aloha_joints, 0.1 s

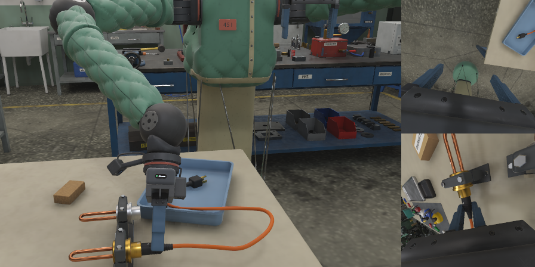R joints 91 35 -112 71 -116 46 142, 1076 -297 901, 59 -7 -81, -81 -4 -59, 19. L joints 102 41 -85 119 104 -97 79, 635 93 1204, 0 0 -100, 0 -100 0, 110. Torso joints 705. Camera 1609 -269 1299, -93 8 -35, 8 100 0
[1.780, 0.719, -1.477, 2.075, 1.814, -1.695, 1.377, 1.00, 1.580, 0.602, -1.950, 1.234, -2.020, 0.798, 2.486, 0.17, 0.705]

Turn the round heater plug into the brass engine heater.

[1.780, 0.718, -1.477, 2.074, 1.814, -1.696, 1.378, 1.00, 1.578, 0.610, -1.952, 1.232, -2.048, 0.787, 2.491, 0.00, 0.705]
